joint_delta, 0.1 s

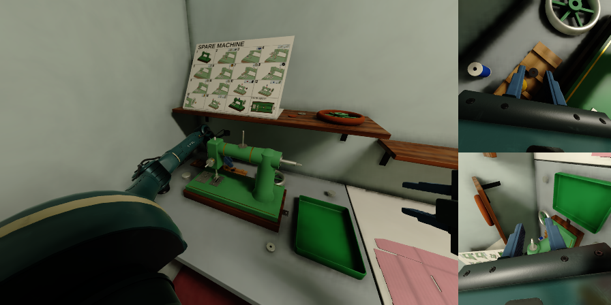R joints 66 29 -45 128 45 -87 -49, 475 -32 1065, 72 48 -50, -41 -29 -86, 37. L joints 52 57 -26 52 -93 80 -62, 573 522 865, 47 -38 -80, -66 -75 -4, 33. Torso joints 310. Base. Head 44 27. Camera 95 64 1267, 64 62 -46, 70 -72 0

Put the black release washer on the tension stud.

L527478481467480513508500 B500500500 E500500
